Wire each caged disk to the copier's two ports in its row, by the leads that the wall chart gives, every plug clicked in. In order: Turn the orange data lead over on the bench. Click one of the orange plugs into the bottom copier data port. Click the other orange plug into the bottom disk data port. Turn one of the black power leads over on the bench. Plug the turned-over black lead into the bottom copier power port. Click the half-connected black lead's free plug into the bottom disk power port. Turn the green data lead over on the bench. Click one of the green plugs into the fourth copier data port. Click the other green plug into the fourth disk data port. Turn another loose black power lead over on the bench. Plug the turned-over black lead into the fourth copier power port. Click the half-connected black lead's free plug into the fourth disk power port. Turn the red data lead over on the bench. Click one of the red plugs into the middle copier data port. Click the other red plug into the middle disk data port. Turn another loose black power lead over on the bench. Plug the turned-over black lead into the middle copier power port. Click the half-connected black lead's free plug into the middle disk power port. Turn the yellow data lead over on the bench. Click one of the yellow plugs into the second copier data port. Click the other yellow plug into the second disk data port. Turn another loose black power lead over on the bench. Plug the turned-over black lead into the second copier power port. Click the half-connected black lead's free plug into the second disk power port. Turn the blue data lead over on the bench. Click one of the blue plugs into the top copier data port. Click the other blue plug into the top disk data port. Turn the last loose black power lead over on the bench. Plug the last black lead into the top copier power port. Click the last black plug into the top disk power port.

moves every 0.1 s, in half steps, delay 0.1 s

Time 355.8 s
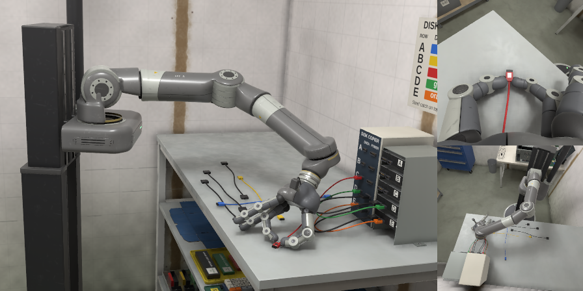C515 R544650578456575450418488555008t500482658i530616664m500513660r470619661e509567679

Ri500492505r500492506
Ri500492505
Ri500492505m500485492r500492506
R502494499i500492505
R504484499499498498500i500492505r500492505
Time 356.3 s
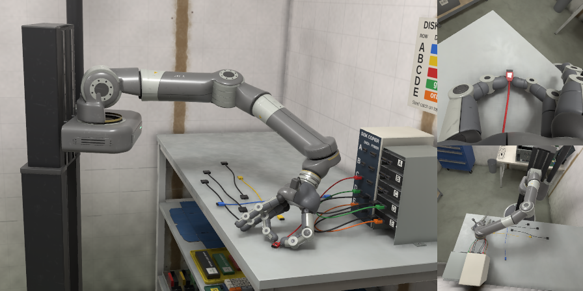C515 R544649578456575451418488555007t500483658i530603672m500513660r470615665e509567679

R507468497501494497500i500493503r500492505
R510456498503488497500r500492505
R516450496504476494500i500497501r500492505
R520448496508466493500i500498501r500492505
R522448495511458491500r500492504
